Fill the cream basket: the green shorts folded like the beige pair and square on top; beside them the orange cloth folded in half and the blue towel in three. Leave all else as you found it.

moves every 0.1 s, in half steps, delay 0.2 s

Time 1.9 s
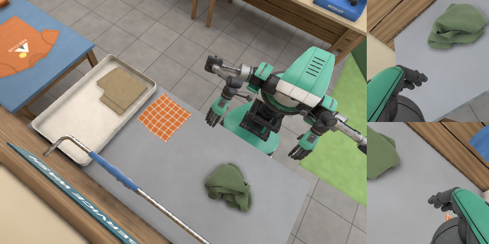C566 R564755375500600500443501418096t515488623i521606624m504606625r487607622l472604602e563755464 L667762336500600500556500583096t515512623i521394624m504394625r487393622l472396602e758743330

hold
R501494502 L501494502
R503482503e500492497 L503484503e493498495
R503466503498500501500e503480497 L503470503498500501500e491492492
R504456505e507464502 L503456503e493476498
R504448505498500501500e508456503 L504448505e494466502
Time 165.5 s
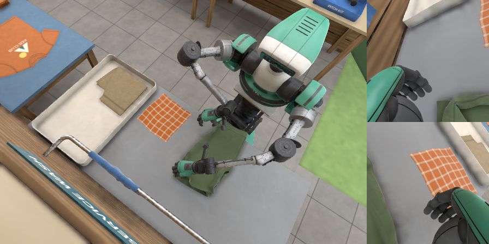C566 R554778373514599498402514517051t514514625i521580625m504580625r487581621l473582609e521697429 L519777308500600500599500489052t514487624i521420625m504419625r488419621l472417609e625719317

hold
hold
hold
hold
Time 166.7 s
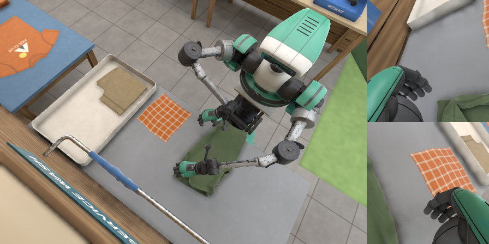C566 R554778373514599498402514517051t514514625i521580625m504580625r487581621l473582609e521697429 L520779308493600501599507491052t514487624i521420625m504419625r488419621l472417609e629720315

L512522495500494521500
L510522496502496520500
L509522498502496517500
L507522499502498511500
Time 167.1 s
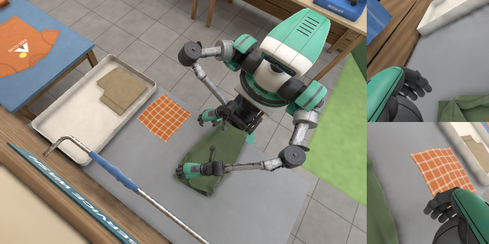C566 R554778373514599498402514517051t514514625i521580625m504580625r487581621l473582609e521697429 L521783307479598500598521494052t514487624i521420625m504419625r488419621l472417609e637724311

L506522500501498507500
L502524499
L500526500
L500528500
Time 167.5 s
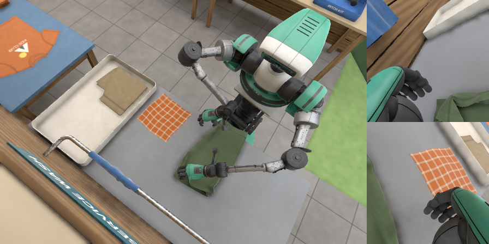C566 R554778373514599498402514517051t514514625i521580625m504580625r487581621l473582609e521697429 L522788307470595501595530496052t514487624i521420625m504419625r488419621l472417609e641728310

L500528500
L500528500e494512505
L500526500e494510505
L498520501e497508505
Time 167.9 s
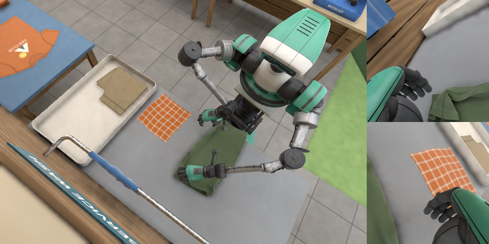C566 R554778373514599498402514517051t514514625i521580625m504580625r487581621l473582609e521697429 L522794307469595501595531497052t514487624i521420625m504419625r488419621l472417609e641732311

L498514501
L496506501
L493500501
L487498503
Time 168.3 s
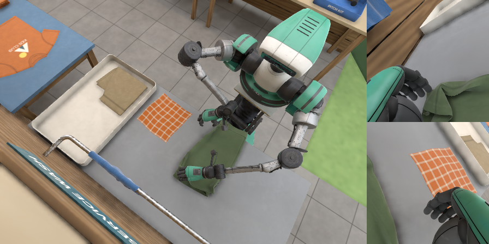C566 R554778373514599498402514517051t514514625i521580625m504580625r487581621l473582609e521697429 L522798307469595501595531497052t514487624i521420625m504419625r488419621l472417609e640734312

L483498502
L479498503
L476500503
L473500502
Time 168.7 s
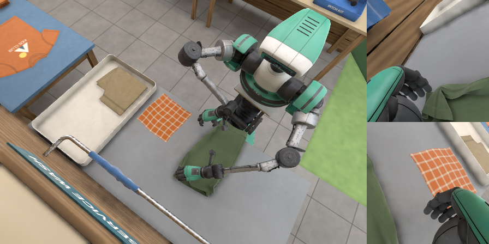C566 R554778373514599498402514517051t514514625i521580625m504580625r487581621l473582609e521697429 L520798307469595501595531497052t514487624i521420625m504419625r488419621l472417609e637734313

L473498502
L474498501
L476498500
L479500500500498503500
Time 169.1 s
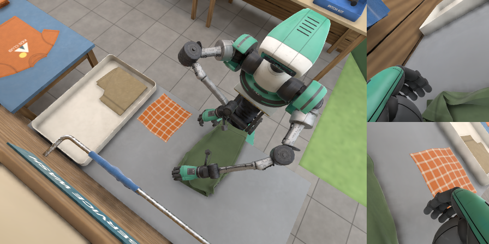C566 R554778373514599498402514517051t514514625i521580625m504580625r487581621l473582609e521697429 L514798308469595501595531497052t514487624i521420625m504419625r488419621l472417609e632736317

L479498500500498506500
L479498497500496506500
L479496497499494508500
L479496494499492511500
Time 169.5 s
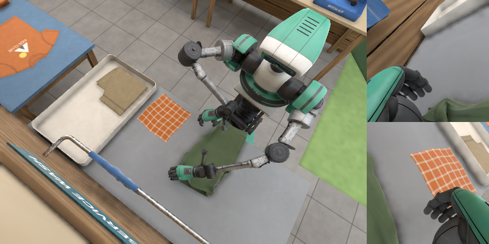C566 R554778373514599498402514517051t514514625i521580625m504580625r487581621l473582609e521697429 L509798308468595501595532497052t514487624i521420625m504419625r488419621l472417609e627738320

L480496496499492511500
L480494496501492510500
L480494496501492510500
L482494495499494508500
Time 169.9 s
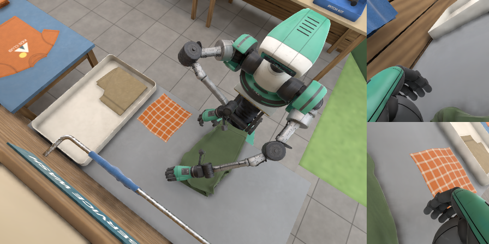C566 R554778373514599498402514517051t514514625i521580625m504580625r487581621l473582609e521697429 L505797307462592499592538502052t514487624i521420625m504419625r488419621l472417609e625739323

L486492493498496504500
L486488493
L488486492
L488484495
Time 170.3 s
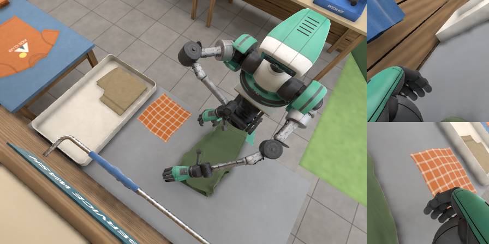C566 R554778373514599498402514517051t514514625i521580625m504580625r487581621l473582609e521697429 L500795305457590497590543506052t514487624i521420625m504419625r488419621l472417609e621740326

L488478495
L489476494
L489476494
L492478494
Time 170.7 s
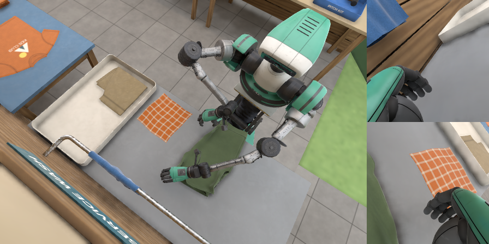C566 R554778373514599498402514517051t514514625i522580625m504580625r487581621l473582609e521697429 L498792304457590497590543506052t514487624i521420625m504419625r488419621l472417609e619739328

L492480497
L495484497
L496490498
L499494498
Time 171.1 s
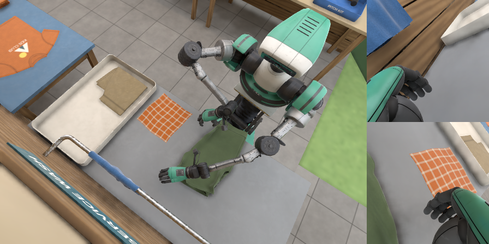C566 R554778373514599498402514517051t514514625i521580625m504580625r487581621l473582609e521697429 L496787303457590497590543506052t514487624i521420625m504419625r488419621l472417609e616737329

L500498500
hold
hold
hold
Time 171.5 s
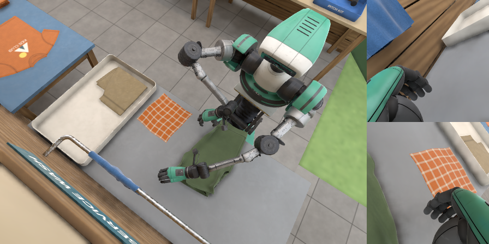C566 R554778373514599498402514517051t514514625i521580625m504580625r487581621l473582609e521697429 L495786303457590497590543506052t514487624i521420625m504419625r488419621l472417609e616737329

L503494500500500503500
L506488500
L511480501
L515472502500498500500e528470462
L521468503501496502500e534458457
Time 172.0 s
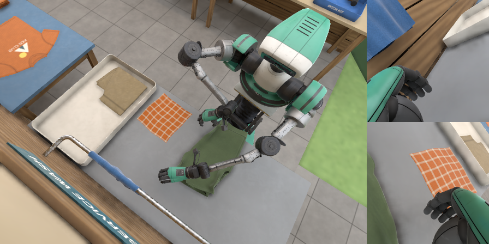C566 R554778373514599498402514517051t514514625i521580625m504580625r487581621l473582609e521697429 L496785303456590497589544506052t514487624i521420625m504419625r488419621l472417609e619736326

L524466503500496503500e535452458
L528466505500498503500e536452463
L532468504501498502500e538462467
L532472504501498502500e543482470
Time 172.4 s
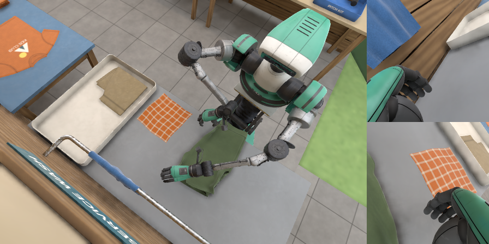C566 R554778373514599498402514517051t514514625i521580625m504580625r487581621l473582609e521697429 L500779303454589495588546508052t514487624i521420625m504419625r488419621l472417609e626726318

L534476505500496503500
L538482504500496503500
L545484503500496503500i500501500m500501500r500501500l500501500
L559490504500494503500
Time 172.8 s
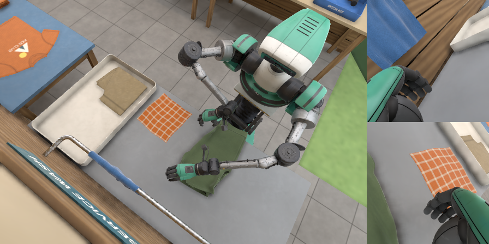C566 R554778373514599498402514517051t514514625i521580625m504580625r487581621l473582609e521697429 L507773304453588495588547509052t514487624i521420625m504419625r488419621l472417609e636725312

L569488506500492503500t501499500m501500500
L580488507498492504500m500501500
L589488507498492504500m500500501
L596490509498492504500m500501500
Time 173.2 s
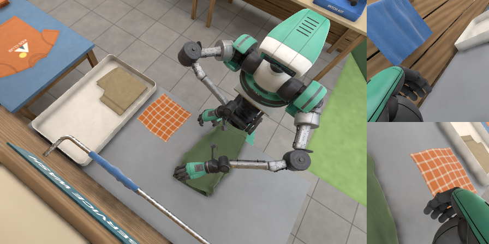C566 R553778373514599498402514517051t514514625i521580625m504580625r487581621l473582609e521697430 L518771304452587493586549513051t515487624i521420625m504420625r488420621l472418609e647730308

L600492511500492503500t500499500i500501500
L604494512500492503500
L606494511500490503500r500501500l500501500
L604496512500490503500
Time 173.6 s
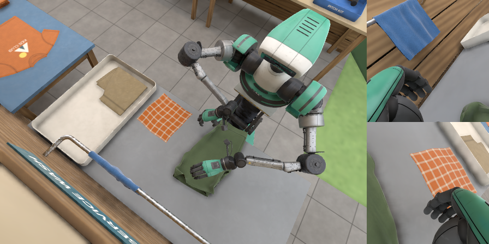C566 R554778373514599498402514517051t514514625i521580625m504580625r487581621l473582609e521697430 L537769306449585489583552518050t515486624i521421625m504421625r488420621l472418609e667735306

L601496512498492504500
L597498511500492503500
L593498512500492503500
L584498511498492501500m500501500
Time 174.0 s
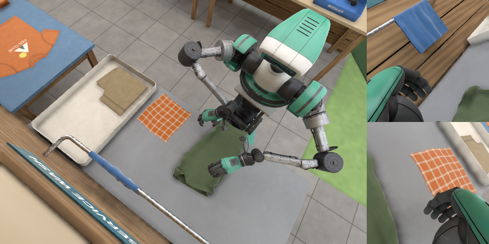C566 R554778373514599498402514517051t514514625i521580625m504580625r487581621l473582609e521697430 L559767308447583484580555523049t515485624i521421625m504421625r488421621l472419609e689735310

L576498508498494501500m499500500r500501500l500501500
L563500506501496502500t500495500i500503500m500501500
L552502505501496502500t500499500i500501500
L538500504
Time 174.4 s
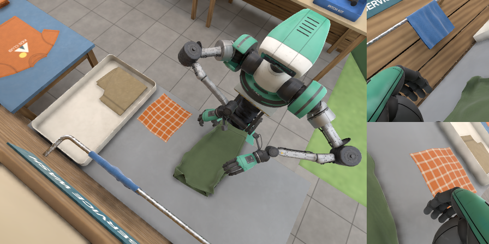C566 R554778373514599498402514517051t514514625i521580625m504580625r487581621l473582609e521697430 L579766310446582480577557528049t515485624i521421625m504421625r488421621l472419609e709725317

L524500503500498500500
L510500502
L503500500
hold
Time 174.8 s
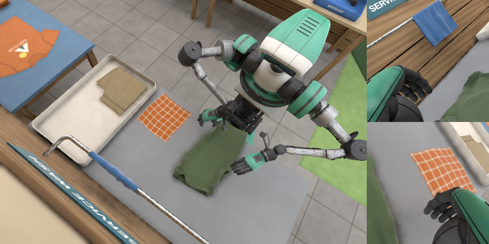C566 R554778373514599498402514517051t514514625i522580625m504580625r487581621l473582609e521697429 L586766311446581480576558529047t515484624i521422625m504422625r488421621l472420609e714720320

hold
hold
B494499502
L500500500 B482498506
B469497511
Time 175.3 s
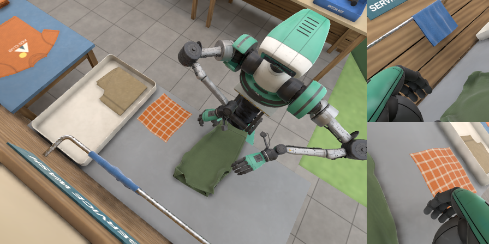C566 R554778373514599498402514517051t514514625i522580625m504580625r487581621l473582609e521697430 L587766311446582480576558530047t515484624i521422625m504422625r488421621l472420609e714720321

B457496516
B447495519
B440494521
B436494523
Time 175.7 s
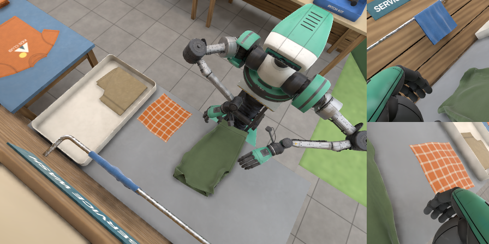C566 R564778381514599498402514513051t514514625i521580625m504580625r487581621l473582609e528697435 L599766320447582478575558532047t515484624i521422625m504422625r488421621l472420609e724720331

B435493524
B435493524
B438494522
B444495520
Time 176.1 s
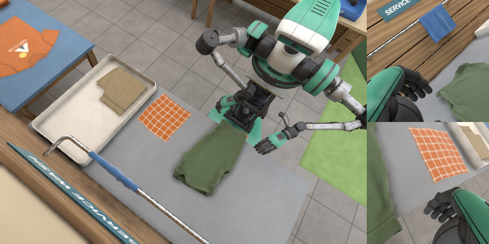C566 R584778398514599499401514507051t514514625i521580625m504580625r487581621l473582609e544697449 L623766339448582474573558537047t515484624i521422625m504422625r488421621l472420609e746720358

B453495517
B464496514
B476498509
B489499504
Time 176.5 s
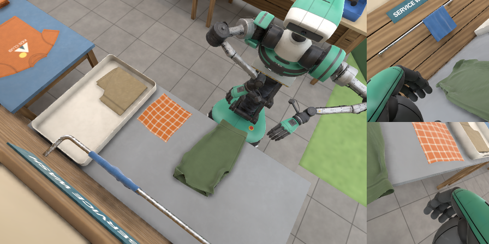C566 R599778414514599500401514501051t514514625i521580625m504580625r487581621l473582609e557697462 L642766357450581471570558541047t515484624i521422625m504422625r488421621l472420609e764720384

hold
hold
hold
hold
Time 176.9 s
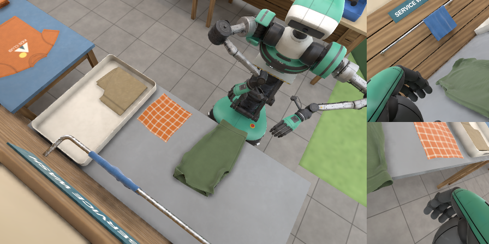C566 R602778416514599500401514500051t514514625i521580625m504580625r487581621l473582609e560697466 L644766360450582471570558542047t515484624i521422625m504422625r488421621l472420609e768720391

hold
hold
R506504500499502496500
R518512503498508486500
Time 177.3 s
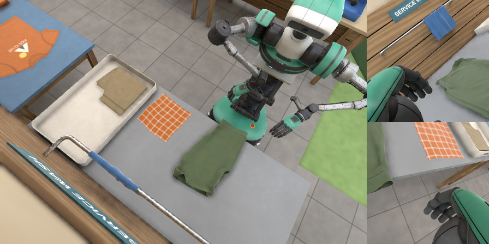C566 R602778416514599500401514500051t514514625i521580625m504580625r487581621l473582609e560697466 L645766360450582471570558542047t515484624i521422625m504422625r488421621l472420609e768720391

R534518508499516474500e492516507
R550522512498524464500e489522509
R566522511496532453500e488528513
R580520512498542443500e483536520
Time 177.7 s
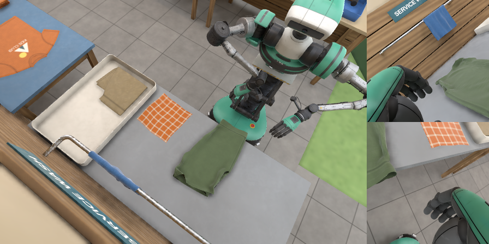C566 R609782417530595496405530510051t514514625i521580625m504580625r487581621l473582609e559700467 L644766360450582471570558542047t515484624i521422625m504422625r488421621l472420609e768720391

R593512512500554433500e481538527
R600500508505564427500e479542534
R602486501511576421500e479548537
R594466489517586416500e480552544
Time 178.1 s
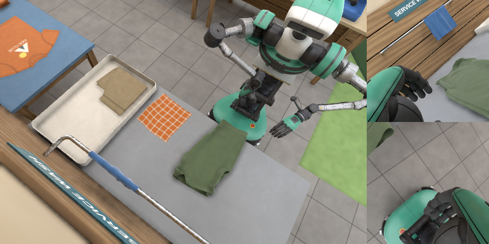C566 R626784418560578481431562536051t514514625i521580625m504580625r487581621l473583609e556705470 L644766360450582471570558542047t515484624i521422625m504422625r488421621l472420609e768720391

R582450476526594411500e483552547
R561438463534598409500
R534432451543602406500
R505432442549606404500
